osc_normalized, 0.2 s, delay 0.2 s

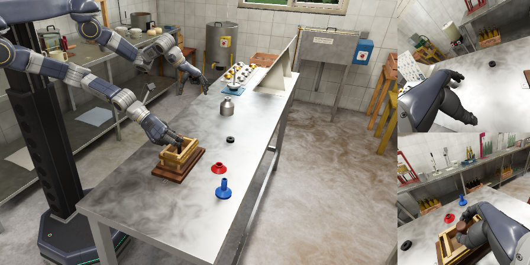R 634 2 112, 53 52 -67, 70 -71 1, 29, tips 15 26 124, 23 69 125, 7 70 125, -10 43 56, -22 41 51. L 556 287 171, 5 -7 -100, -87 -50 -1, 96, tips 14 9 124, 24 -103 125, 6 -103 125, -10 -41 66, -21 -40 59. Base. Camera 1056 -748 669, -35 78 -53, 91 42 1

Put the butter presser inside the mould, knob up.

[-0.010, -0.004, 0.142, 0.000, 0.000, 0.000, 0.09, 0.000, 0.000, 0.000, 0.000, 0.000, 0.000, 0.000, 0.000, 0.000, 0.000, 0.005, 0.021, 0.000, 0.005, 0.014, 0.000, 0.000, 0.000, 0.000, 0.000, 0.000, -0.99, 0.000, 0.000, 0.000, 0.000, 0.000, 0.000, 0.000, 0.000, 0.000, 0.000, 0.000, 0.000, 0.000, 0.000, 0.000, 0.000, 0.000, 0.000]
